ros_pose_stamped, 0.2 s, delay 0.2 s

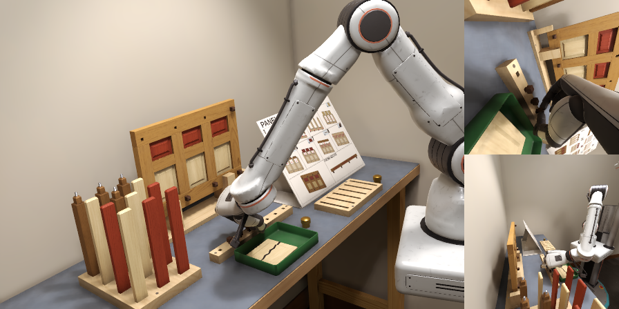R 577 10 33, -12 -65 -75, 95 -30 11, 0, tips 24 52 154, 26 81 156, 9 62 100, -14 57 89, -30 56 81. Base. Camera 99 1050 610, 42 -85 -30, -91 -41 -11
pose: {position: {x: 0.5766, y: 0.0102, z: 0.0329}, orientation: {x: 0.766, y: 0.537, z: -0.253, w: 0.246}}
gripper: {position: 0.0000}
thumb: {thumb_x: 0.0245, thumb_y: 0.0515, thumb_z: 0.1535}
index: {index_x: 0.0260, index_y: 0.0807, index_z: 0.1562}
middle: {middle_x: 0.0091, middle_y: 0.0617, middle_z: 0.0996}
ring: {ring_x: -0.0139, ring_y: 0.0570, ring_z: 0.0894}
little: {little_x: -0.0299, little_y: 0.0564, little_z: 0.0807}
base: {forward: 0.0000, left: 0.0000, turn_left: 0.000}

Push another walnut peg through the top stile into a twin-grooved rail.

pose: {position: {x: 0.5799, y: 0.0084, z: 0.0688}, orientation: {x: 0.779, y: 0.526, z: -0.238, w: 0.243}}
thumb: {thumb_x: 0.0254, thumb_y: 0.0580, thumb_z: 0.1511}
index: {index_x: 0.0269, index_y: 0.0739, index_z: 0.1535}
middle: {middle_x: 0.0091, middle_y: 0.0618, middle_z: 0.0928}
ring: {ring_x: -0.0138, ring_y: 0.0580, ring_z: 0.0825}
little: {little_x: -0.0297, little_y: 0.0581, little_z: 0.0750}
base: {forward: 0.0000, left: 0.0001, turn_left: 0.000}
